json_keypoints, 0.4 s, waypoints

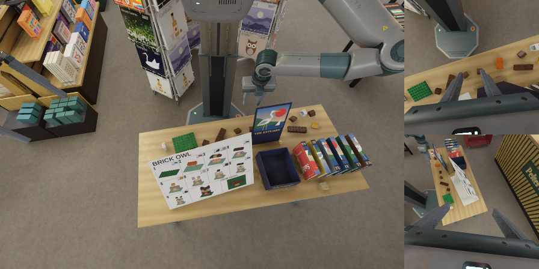R 661 -387 555, 10 56 -82, 99 -17 0, 128. L 304 189 205, -12 -1 -99, -11 99 0, 52. Base. Camera 863 58 910, -46 -10 -88, -12 99 -5
{"right": {"points": [649.7, -454.2, 653.1, 588.3, -374.2, 554.5, 734.2, -399.2, 554.5]}, "left": {"points": [318.8, 190.4, 324.4, 300.4, 224.5, 205.2, 308.6, 152.9, 205.3]}, "base": [0.0, 0.0, 0.000]}

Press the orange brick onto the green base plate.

{"right": {"points": [649.5, -453.3, 653.3, 588.2, -373.3, 554.7, 734.0, -398.4, 554.7]}, "left": {"points": [257.2, 334.9, 219.8, 273.9, 373.6, 101.8, 282.3, 302.1, 101.5]}, "base": [-0.2, -0.2, 0.000]}
